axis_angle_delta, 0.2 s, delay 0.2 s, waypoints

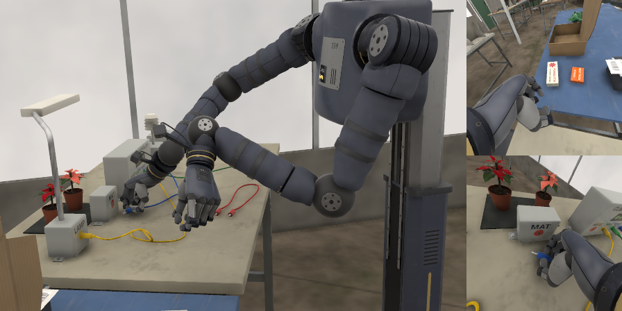R 601 -303 9, 27 18 -95, 55 -83 0, 1, tips 18 34 106, 19 57 107, 7 43 72, -10 40 64, -21 39 58. L 517 152 134, 43 5 -90, 13 -99 0, 13, tips 17 -28 106, 17 -67 108, 7 -44 74, -10 -40 66, -21 -40 59. Base. Camera 631 1190 571, -21 -94 -27, -97 23 -4

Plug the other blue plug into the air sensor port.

right position: -2.4 -5.6 5.0; rotation: 0.10 0.04 -0.99 6.8; gripper: 0.0; thumb: 0.1 0.4 -0.2; index: 0.1 -0.5 -0.2; middle: 0.0 0.0 -0.4; ring: 0.0 0.0 -0.5; little: 0.0 0.0 -0.3
left position: -0.1 0.0 0.0; rotation: -0.27 -0.02 0.96 0.3; gripper: 1.2; thumb: 0.0 0.0 0.0; index: 0.0 -0.1 0.0; middle: 0.0 0.0 0.0; ring: 0.0 0.0 0.0; little: -0.1 0.0 -0.1
base: 0.0 0.0 0.1
